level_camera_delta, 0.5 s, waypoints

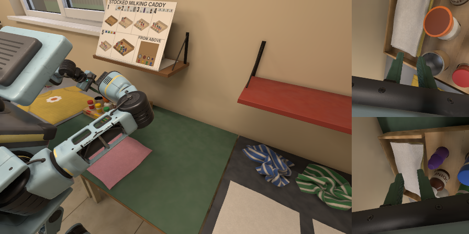R -265 468 827, 15 77 63, -38 63 -68, 26. L -447 467 934, 46 76 45, -39 63 -67, 26. Base. Camera 607, 3 57 82, 100 -5 0

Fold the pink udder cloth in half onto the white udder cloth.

R476501383471503512500 L476500383476499519500
